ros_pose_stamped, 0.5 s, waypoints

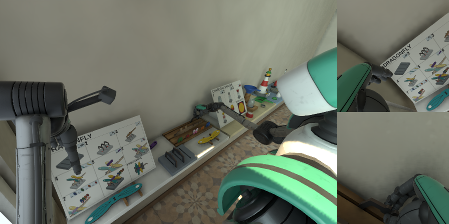R 677 -403 866, 29 -1 -96, 96 0 29, 5, tips 15 34 124, 24 54 126, 6 54 125, -10 40 66, -21 39 60. L 410 427 1204, 0 0 -100, -100 0 0, 96, tips 15 12 123, 21 -106 124, 4 -106 125, -13 -107 122, -28 -104 102. Base. Camera 54 424 1498, 65 -56 -51, -63 -77 4
right_pose: {position: {x: 0.6775, y: -0.4029, z: 0.8664}, orientation: {x: 0.699, y: 0.699, z: 0.100, w: 0.107}}
right_gripper: {position: 0.0051}
right_thumb: {thumb_x: 0.0150, thumb_y: 0.0342, thumb_z: 0.1240}
right_index: {index_x: 0.0245, index_y: 0.0541, index_z: 0.1259}
right_middle: {middle_x: 0.0059, middle_y: 0.0544, middle_z: 0.1246}
right_ring: {ring_x: -0.0097, ring_y: 0.0401, ring_z: 0.0660}
right_little: {little_x: -0.0215, little_y: 0.0393, little_z: 0.0597}
left_pose: {position: {x: 0.4097, y: 0.4273, z: 1.2036}, orientation: {x: 0.707, y: -0.707, z: 0.000, w: 0.001}}
left_gripper: {position: 0.0960}
left_thumb: {thumb_x: 0.0150, thumb_y: 0.0120, thumb_z: 0.1231}
left_index: {index_x: 0.0211, index_y: -0.1057, index_z: 0.1242}
left_middle: {middle_x: 0.0040, middle_y: -0.1062, middle_z: 0.1253}
left_ring: {ring_x: -0.0126, ring_y: -0.1069, ring_z: 0.1215}
left_little: {little_x: -0.0282, little_y: -0.1044, little_z: 0.1022}
base: {forward: 0.0000, left: 0.0000, turn_left: 0.000}

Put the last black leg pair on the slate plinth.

right_pose: {position: {x: 0.6750, y: -0.4026, z: 0.8771}, orientation: {x: 0.699, y: 0.701, z: 0.098, w: 0.104}}
right_gripper: {position: 0.0000}
right_thumb: {thumb_x: 0.0160, thumb_y: 0.0464, thumb_z: 0.1211}
right_index: {index_x: 0.0223, index_y: 0.0486, index_z: 0.1235}
right_middle: {middle_x: 0.0060, middle_y: 0.0485, middle_z: 0.1225}
right_ring: {ring_x: -0.0097, ring_y: 0.0401, ring_z: 0.0613}
right_little: {little_x: -0.0210, little_y: 0.0393, little_z: 0.0567}
left_pose: {position: {x: 0.4099, y: 0.4269, z: 1.2031}, orientation: {x: 0.707, y: -0.707, z: 0.000, w: 0.000}}
base: {forward: -0.0001, left: 0.0003, turn_left: 0.000}
